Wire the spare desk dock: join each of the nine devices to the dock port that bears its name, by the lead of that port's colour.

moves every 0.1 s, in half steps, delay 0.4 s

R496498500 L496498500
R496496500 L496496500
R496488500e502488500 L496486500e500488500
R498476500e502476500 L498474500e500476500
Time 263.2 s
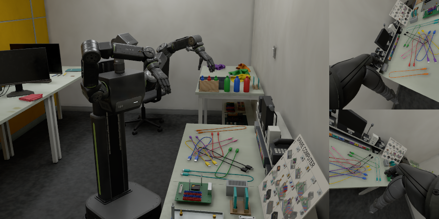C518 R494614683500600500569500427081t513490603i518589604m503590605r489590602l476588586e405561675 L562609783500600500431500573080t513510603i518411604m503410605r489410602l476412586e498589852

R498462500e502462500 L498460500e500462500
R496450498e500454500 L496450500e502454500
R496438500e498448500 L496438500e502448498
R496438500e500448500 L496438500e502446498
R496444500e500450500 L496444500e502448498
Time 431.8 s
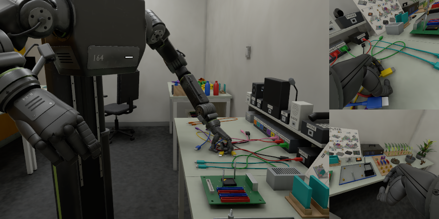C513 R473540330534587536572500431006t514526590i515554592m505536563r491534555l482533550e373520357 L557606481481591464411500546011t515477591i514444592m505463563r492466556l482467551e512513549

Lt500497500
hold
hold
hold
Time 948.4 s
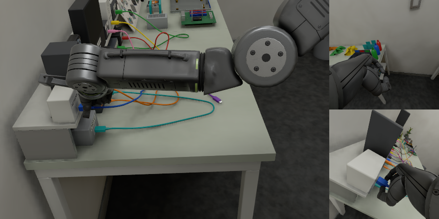C535 R448605399475597504507498600002t515528589i515549591m506537553r491536547l482535543e533558367 L565567227475587543586500550004t515473591i515449592m506464562r492466556l482467550e590462243

R492498502500496502500
R490496504500494502500
R486496501
R482496501500498502500
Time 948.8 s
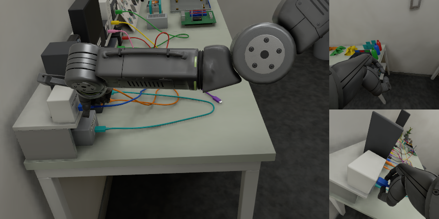C535 R448605399475597504507498600002t514528589i515549591m506537553r491536547l482535543e533558367 L565567227475587543586500550004t515473591i515449592m506464562r492466556l482467550e590462243

Rt506524483
R488498499500498502500
hold
hold
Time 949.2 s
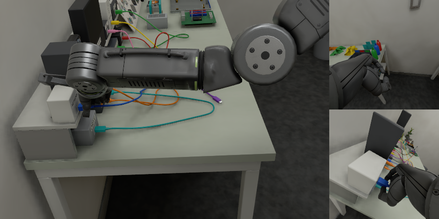C535 R447605400474597503505498600002t513529589i515549591m506537553r491536547l482535543e532558367 L566567227475587543586500550004t515473591i515449592m506464562r492466556l482467550e590462243

hold
R496496502t505519488i505480485
R500498502t502507497i502492496
Rt500499500i500500501
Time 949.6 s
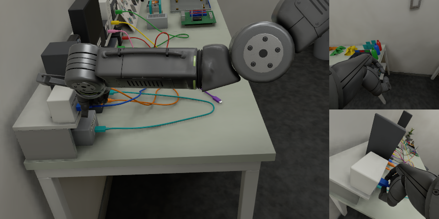C535 R446605400473596503505498600002t512529589i515549591m506537553r491536547l482535543e532558368 L565567227475587543586500550004t515473591i515449592m506464562r492466556l482467550e590462243

Rt500499500i500501500
Rt500498500i499501500
R502496500i500501499
R510484500t500494500i499505499m500500501r500499501l500500501
R518470501t501493501i499507499m500499505r500499504l501498502
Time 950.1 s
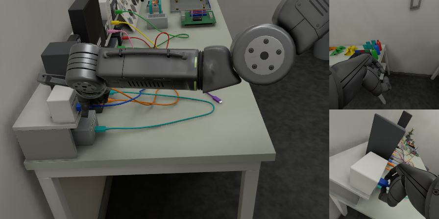C535 R446605400473596503504498600004t512528589i515551593m506537553r491536547l482535543e533558367 L565567227475587543586500550004t515473591i515449592m506464562r492466556l482467550e590462243

R530460499500496502500t502496501m500500505r500499503l500499504e527520473
R544458502500490506500i500502500m500500505r500499506l500499503
R570452503497480512500m499500505e581562482
R594448508497470516500i500499500l500500503e608582507
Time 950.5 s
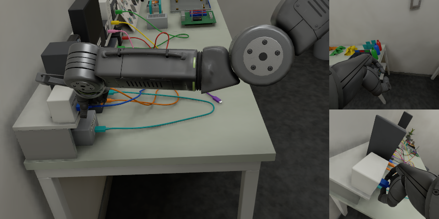C535 R446604399473596503504498600010t512523589i514555592m506537554r491535548l482535543e534559366 L565567227475587543586500550004t515473591i515449592m506464562r492466556l482467550e590462243

R607460521495456516500r500500502e624588543
R607480533495444512500m500500501e627578570
R600498546498434508500l501500501e620562585
R592510552498430506500e614546591
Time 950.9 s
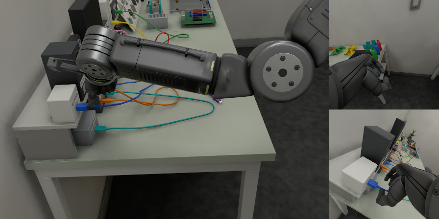C535 R455596400468595499497499600014t514521590i514558592m505537561r491534554l482533547e547569363 L565567227475587543586500550004t515473591i515449592m506464562r492466556l482467550e590462243

R586516556498430504500e610532603
R584516556498432504500l500500501e616512637
R586516556496430504500e625488674
R586518556496430504500e630458692
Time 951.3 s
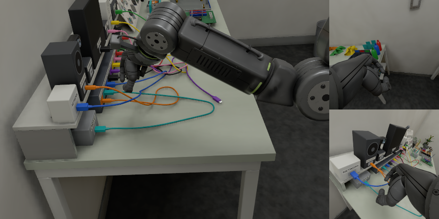C535 R474592405464592485463500593014t514521590i514558591m505536562r491534555l482533549e569582376 L565567227475587543586500550004t515473591i515449592m506464562r492466556l482467550e590462242

R586518556494430502500e617438671
R586518556494430502500e598428636
R582520556492430502500e575428607
R576524557492432502500e552432586
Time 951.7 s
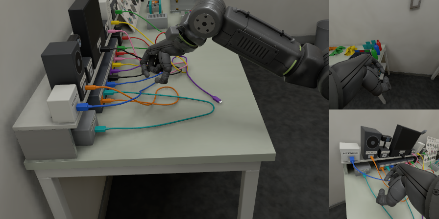C535 R491596416473591469424499565014t514521590i514558591m505536562r491534555l482533550e591581403 L565567227475587543586500550004t515473591i515449592m506464562r492466556l482467550e590462242

R563532561492432500500e521440573
R553540564494432500500e491454560
R545546566494432502500e466464553
R539550566494432502500e447458558
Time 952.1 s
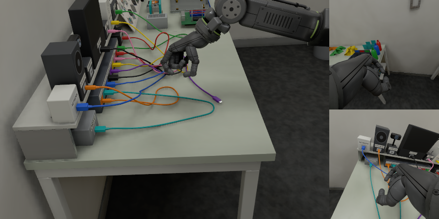C535 R504599423487590458405501532014t514521590i514558591m505536562r491534555l482533550e606569425 L565567227475587543586500550004t515473591i515449592m506464562r492466556l482467550e590462243

R535550564494432500500e431448561
R535552562496436500500e417446558
R534556556498446500500e414456542
R532560547498460500500e419470524
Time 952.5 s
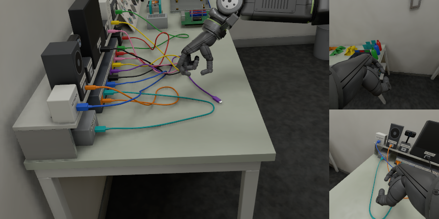C535 R514607435505588453400501490014t514521590i514558591m505536562r491534555l482533550e602561435 L565567227475587543586500550004t515473591i515449592m506464562r492466556l482467550e590462243

R526558535500476500500e434484509
R523552525e452494500
R515534513
hold
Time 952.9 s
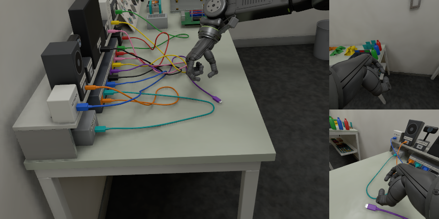C535 R520617445523586455411500454014t514521590i514558591m505536562r491534555l482533550e587553443 L565567227475587543586500550004t515473591i515449592m506464562r492466556l482467550e590462242

hold
hold
R510508490506500502500t500502500i500498500e522496505
R519518481510500504500t501505499i501495499r500500499l501500499e538494510
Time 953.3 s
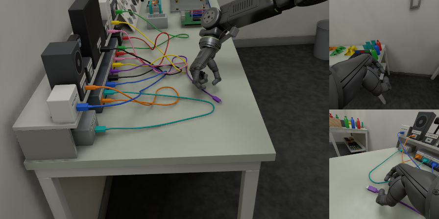C535 R524626449526586457415500448014t514521590i514558591m505536562r491534555l482533550e581553443 L565567227475587543586500550004t515473591i515449592m506464562r492466556l482467550e590462242

R525526475510500506500t500502500i500498500r501500500l501500500e542498506
R523530479508500506500t501505498i501495498m500500499r500500499l500500499
R515532487t500499501i500501501m500500501r500500501l500500501
R506530494m500500501
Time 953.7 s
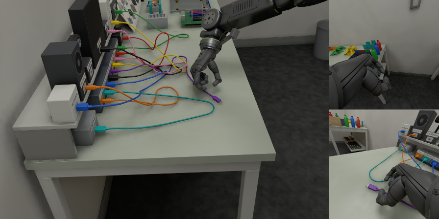C535 R525627448525588460415501448011t514523590i514556591m505536562r491534555l482533550e584552444 L565567227475587543586500550004t515473591i515449592m506464562r492466556l482467550e590462242

R502520498m500500501
hold
hold
Rt499499501i499502501
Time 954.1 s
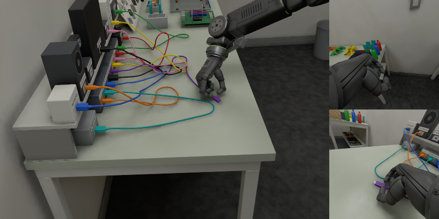C535 R527632446523590463415500448008t514525590i515554591m505536562r492534555l482533550e587554442 L565567227475587543586500550004t515473591i515449592m506464562r492466556l482467550e590462242

hold
Rt499502501i499499501
R502506498t499504501i500496501
hold
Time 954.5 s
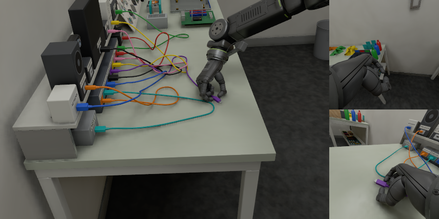C535 R527633446523590463415500448009t515524590i515555591m505536563r492534556l482533550e586554442 L565567227475587543586500550004t515473591i515449592m506464562r492466556l482467550e590462242

R504506498i500496500
Rt499502500i500495500
Rt499502500
Rt499497500i500495500
Rt500503498i501495498r500500499l500500499
R506504500t501513493i503486492m500500498r500500498l500500498
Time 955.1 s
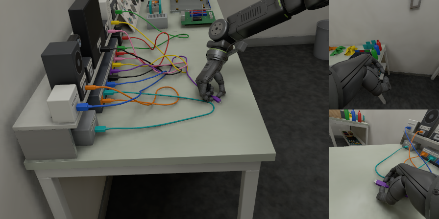C535 R527633445523590463415500448004t515527590i515552591m505536563r492534556l482533550e586554442 L565567227475587543586500550004t515473591i515449592m506464562r492466556l482467550e590462242

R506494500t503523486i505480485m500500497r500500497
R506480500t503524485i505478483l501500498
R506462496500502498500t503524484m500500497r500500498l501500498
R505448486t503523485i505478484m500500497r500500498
